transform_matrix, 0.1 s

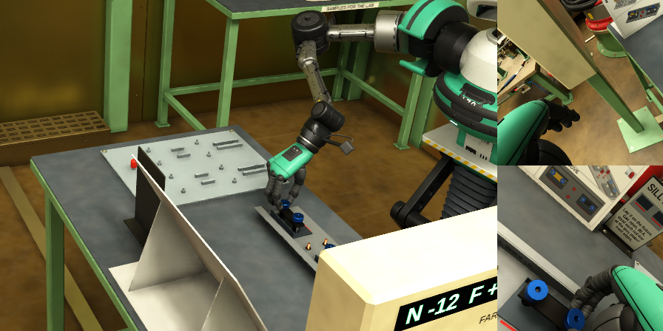R 475 -184 41, -1 0 -100, 100 -9 -1, 17, tips 13 30 124, 23 63 125, 6 61 124, -11 42 56, -22 42 51. L 352 480 230, 0 0 -100, -100 0 0, 96, tips 15 12 123, 21 -106 124, 4 -106 125, -13 -107 122, -28 -104 102. Base. Camera 1611 939 1018, -58 -65 -49, -78 62 11
right matrix: 0.094 0.996 -0.009 0.475 0.996 -0.094 0.003 -0.184 0.002 -0.009 -1.000 0.041; gripper: 0.017; thumb: 0.013 0.030 0.124; index: 0.023 0.063 0.125; middle: 0.006 0.061 0.124; ring: -0.011 0.042 0.056; little: -0.022 0.042 0.051
left matrix: -0.001 -1.000 0.001 0.352 -1.000 0.001 -0.001 0.480 0.001 -0.001 -1.000 0.230; gripper: 0.096; thumb: 0.015 0.012 0.123; index: 0.021 -0.106 0.124; middle: 0.004 -0.106 0.125; ring: -0.013 -0.107 0.122; little: -0.028 -0.104 0.102
base: 0.000 0.000 0.000

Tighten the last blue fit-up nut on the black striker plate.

right matrix: 0.557 0.830 0.000 0.476 0.830 -0.557 0.000 -0.181 0.000 0.000 -1.000 0.041; gripper: 0.002; thumb: 0.018 0.042 0.121; index: 0.022 0.058 0.123; middle: 0.006 0.058 0.123
left matrix: -0.001 -1.000 0.001 0.352 -1.000 0.001 -0.003 0.481 0.003 -0.001 -1.000 0.229
